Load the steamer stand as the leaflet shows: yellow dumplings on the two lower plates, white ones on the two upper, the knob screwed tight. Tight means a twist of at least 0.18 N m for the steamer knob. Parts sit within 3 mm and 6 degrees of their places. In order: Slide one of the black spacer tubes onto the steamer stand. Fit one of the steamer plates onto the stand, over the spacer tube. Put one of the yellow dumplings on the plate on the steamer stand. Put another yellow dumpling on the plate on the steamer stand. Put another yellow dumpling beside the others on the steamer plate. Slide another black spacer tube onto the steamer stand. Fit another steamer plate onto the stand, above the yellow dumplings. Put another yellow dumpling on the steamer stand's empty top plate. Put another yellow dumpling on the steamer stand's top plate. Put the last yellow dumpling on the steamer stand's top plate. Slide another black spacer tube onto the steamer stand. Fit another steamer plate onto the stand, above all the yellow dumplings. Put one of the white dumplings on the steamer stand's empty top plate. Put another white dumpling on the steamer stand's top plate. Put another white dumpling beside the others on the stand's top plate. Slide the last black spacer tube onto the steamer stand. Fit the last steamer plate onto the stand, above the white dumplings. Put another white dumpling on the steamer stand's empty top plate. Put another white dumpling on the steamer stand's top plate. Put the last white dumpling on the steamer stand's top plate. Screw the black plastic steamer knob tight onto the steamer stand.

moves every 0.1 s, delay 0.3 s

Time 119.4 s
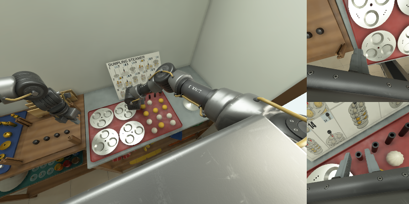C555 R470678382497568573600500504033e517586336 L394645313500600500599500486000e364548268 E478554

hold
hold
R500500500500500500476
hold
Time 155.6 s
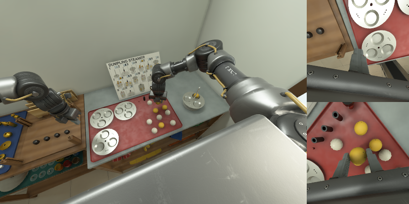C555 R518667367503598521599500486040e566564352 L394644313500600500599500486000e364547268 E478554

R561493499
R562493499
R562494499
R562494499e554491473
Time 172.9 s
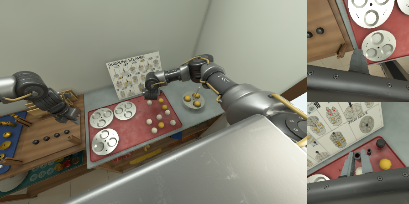C555 R495657386497568573600500505016e553579349 L394644313500600500599500486000e365547268 E478554

R538483496
R547479495500499500500
R553477495500499500500e553479501
R555476495500498500500
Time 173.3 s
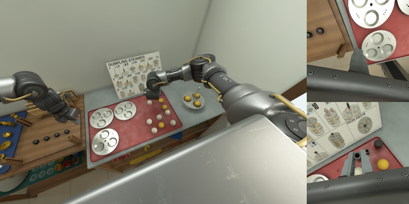C555 R502653385496568573600500506016e561577349 L394644313500600500599500486000e365547268 E478554

R555476495
R555476495500498500500
R555475495
R555475495500498500500
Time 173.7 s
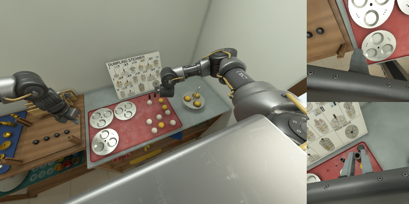C555 R520646384494568573600500508016e582570348 L394644313500600500599500486000e364547268 E478554

R554475494
R554475495500498500500
R554476494
R555478495500498500500
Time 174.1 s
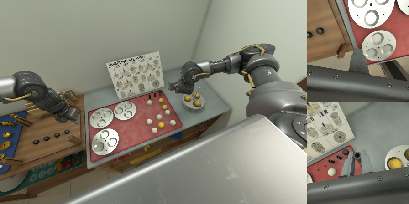C555 R541637382493568573600500509016e608563338 L394644313500600500599500486000e364547268 E478554

R556486494
R555494495
R546501495
R534503497
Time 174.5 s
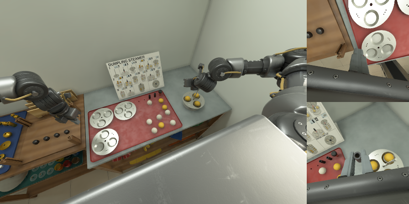C555 R564628380492568573599500512016e631558319 L394644313500600500599500486000e364547268 E478554

R518503499
R507502500
hold
hold
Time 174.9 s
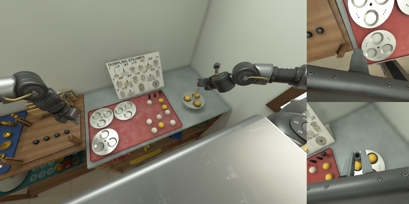C555 R577628378491568573599500512016e641556305 L394644313500600500599500486000e364547268 E478554

hold
R500501500
R500502500
R499505500
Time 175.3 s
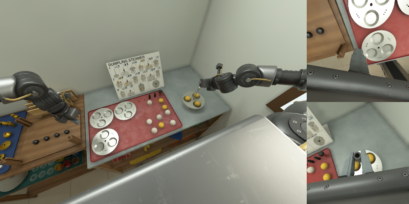C555 R578628378491568573599500512016e642556304 L394644313500600500599500486000e364547268 E478554

R499508500
R499512500
R500516500
R500524500
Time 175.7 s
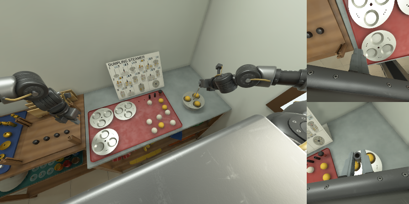C555 R578630378491568573599500512016e641557305 L394644313500600500599500486000e364547268 E478554

R500532500
R500538500
R500541500e490513514
R500541500
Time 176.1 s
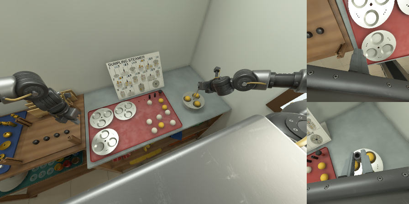C555 R578637379492568573599500512016e640559307 L394644313500600500599500486000e364547268 E478554

R500540500
R499540499
R499538500
R500530500
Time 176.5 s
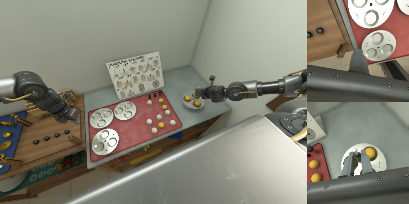C555 R578654379492568572599500512016e635565312 L394644313500600500599500486000e364547268 E478554

R500520500
R500509499
R499503499
hold
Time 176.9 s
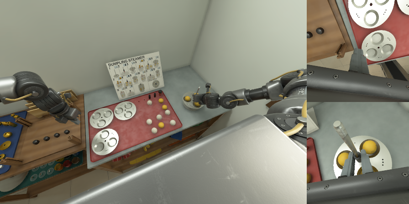C555 R578665378491568573599500512016e631572316 L394644313500600500599500486000e364547268 E478554

hold
R500500500500500500517
hold
hold
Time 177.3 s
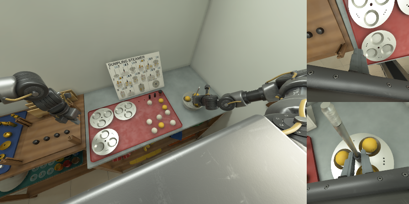C555 R578667378492568573599500512016e631573316 L394644313500600500599500486000e364547268 E478554

hold
R501494495
R502484488
R495477479499499502500
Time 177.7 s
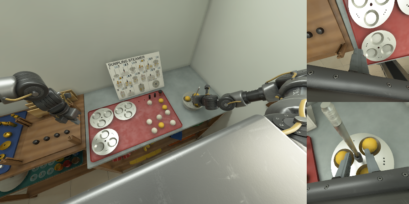C555 R578667378492568573599500512033e631573316 L394644313500600500599500486000e364547268 E478554

R483476471497499504500
R467484467495499506500
R455494468493499508500e492503510
R447503469491499509500
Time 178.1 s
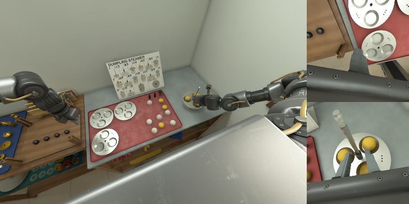C555 R576660371489569571599502513033e634569312 L394644313500600500599500486000e364547268 E478554

R444505470491498510500
R444506469491498510500
R444506468491498510500
R445505468491499510500e471515525
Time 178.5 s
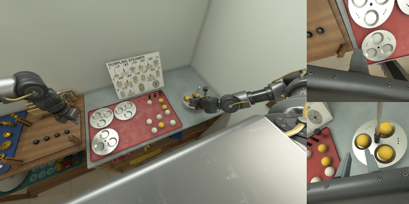C555 R558659359481574564598514513033e630571317 L394644313500600500599500486000e365547268 E478554

R445505469491498510500
R444505469491498510500
R444505469491498510500
R445504468490499510500
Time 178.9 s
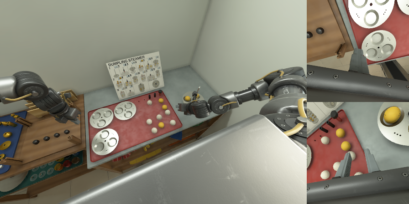C555 R537661348469578555595529512033e620578326 L394644313500600500599500486000e364547268 E478554

R445504468491498510500e457517521
R444504469491498510500e454517520
R444504469491498510500e454519515
R445503469491499509500
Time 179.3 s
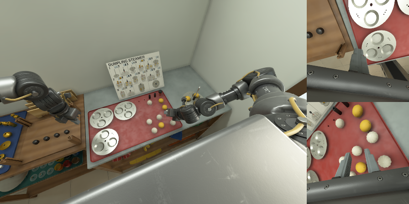C555 R516663336458579545590542510033e605585334 L394644313500600500599500486000e364547268 E478554

R446504469491498509500
R445504469491498510500 L503507496500498500500
R445504468491498510500 L507520491500494500500
R445503468491499510500e458524497 L510530487500492500500
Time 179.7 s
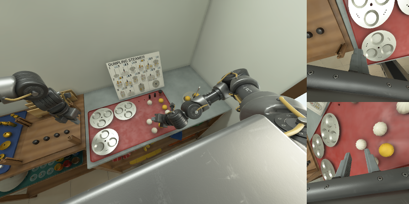C555 R495665324448578535584554506033e588593338 L394644313500600500599500486000e364547268 E478554

R445502469491499510500e458521496 L511531487500491500500
R444502469491498510500e459521493 L510529487500491500500
R445503469491498510500e461522489 L511528488500491500500
R446504469491498510500e462523486 L511535487500491500500
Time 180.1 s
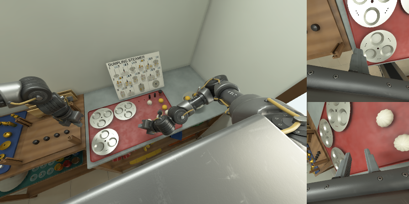C555 R476666313438574526577563501033e571602337 L397652309500600500600500494000e364553268 E478554

R448508470491499510500e463524482 L513547486500491500500
R457512476493499509500e470522482 L511551487500492500500
R471518484496499506500e481519483 L507545491501495500500
R486517492498499503500 L502529496501497500500
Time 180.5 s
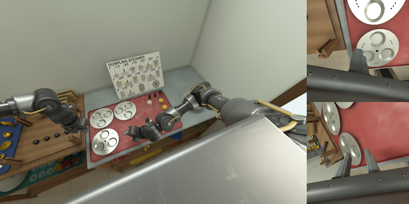C555 R456667302429568516569573495033e556611332 L401664305500600499600500506000e366564269 E478554

R496511497 L501514499
R500503499 L501504500
hold
hold
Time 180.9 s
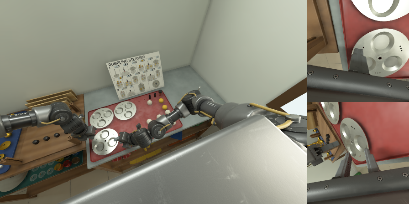C555 R445673296424564511564577491033e551616327 L404680302500600500599500513000e368573269 E478554

R499501501 L499505500
R498502501 L499510501
R497502501 L500513500
R497502501 L500511501
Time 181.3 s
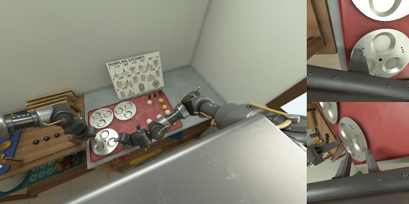C555 R445674296424564511563577491033e551616327 L403680302500600500599500513000e368573269 E478554

R497502501 L500509500
R496503500 L500507500
R491507501
R485512502
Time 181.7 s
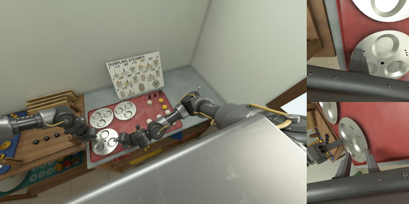C555 R444674296424564511563577491033e550616327 L403684302500600500599500513000e369576269 E478554

R482515503
R483514502
R490509502
hold
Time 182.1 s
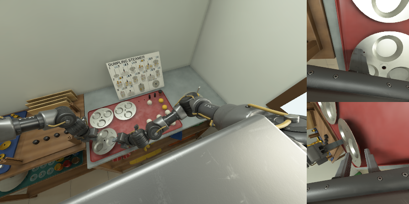C555 R440678297424564511563577491033e546618325 L403685302500600500599500513000e369577269 E478554

hold
hold
hold
R500500500500500500467
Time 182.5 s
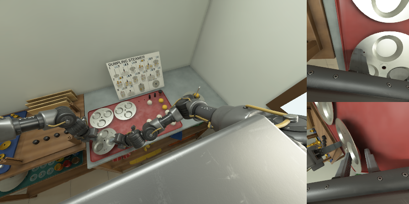C555 R437681297424564511563577491033e544619324 L403685302500600500599500512000e369577269 E478554

hold
hold
hold
R499499500
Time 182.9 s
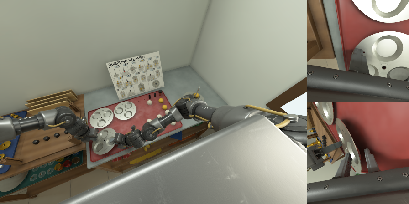C555 R437681297424564511563577491021e544619324 L403685302500600500599500512000e369577269 E478554

hold
L499500499
L495491500
R499496500500500502500 L490478502
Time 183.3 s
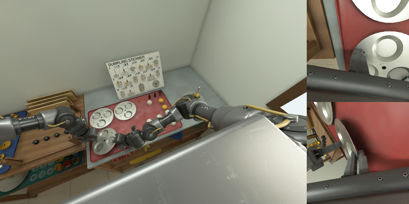C555 R437681297424565511564576491007e544619324 L403685302500600500599500512000e369577269 E478554

R499486500501500506500 L486462506500503500500
R500471500502500510500 L486451509500506500500
R507456505503502514500e521496508 L488446512500509500500e491458499
R514448511502503516500e529495509 L491444516500511500500
